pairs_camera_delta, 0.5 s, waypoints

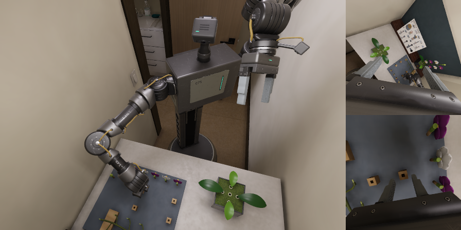R -187 442 971, -11 56 82, 30 -77 56, 44. L 235 -45 469, -5 97 24, -84 9 -54, 110. Base. Camera 1096, -6 -60 -80

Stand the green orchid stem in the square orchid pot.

R: position x=-4 y=+20 z=+30 rotation rx=-0.1 ry=+0.1 rz=-0.1 | L: position x=+0 y=+0 z=+0 | base forward=+0 left=+0 turn_left=+0.0
